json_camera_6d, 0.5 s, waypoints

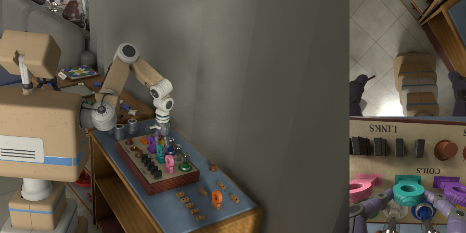R -64 146 1766, -7 88 47, -48 -44 76, 42, tips 0 -28 145, 0 30 146. L -611 -75 1865, -6 89 46, 100 8 -2, 126, tips 0 75 146, 0 -74 147. Base. Camera 1079, 6 -89 -46
{"right": {"position": [-0.064, 0.146, 1.766], "rotation": [-0.877, 0.172, -0.449, -0.476, -0.438, 0.762], "gripper": 0.042, "thumb": [0.000, -0.028, 0.145], "index": [0.000, 0.030, 0.146]}, "left": {"position": [-0.611, -0.075, 1.865], "rotation": [0.054, -0.454, 0.889, 0.997, 0.080, -0.019], "gripper": 0.126, "thumb": [0.000, 0.075, 0.146], "index": [0.000, -0.074, 0.147]}, "base": [0.000, 0.000, 0.000]}

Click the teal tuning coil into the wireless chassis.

{"right": {"position": [-0.067, 0.161, 1.773], "rotation": [-0.877, 0.173, -0.449, -0.477, -0.438, 0.762], "gripper": 0.028, "thumb": [0.000, 0.001, 0.132], "index": [0.000, -0.015, 0.124]}, "left": {"position": [-0.613, -0.075, 1.864], "rotation": [0.054, -0.454, 0.889, 0.997, 0.079, -0.020], "gripper": 0.126, "thumb": [0.000, 0.075, 0.146], "index": [0.000, -0.074, 0.147]}, "base": [0.000, 0.000, 0.000]}
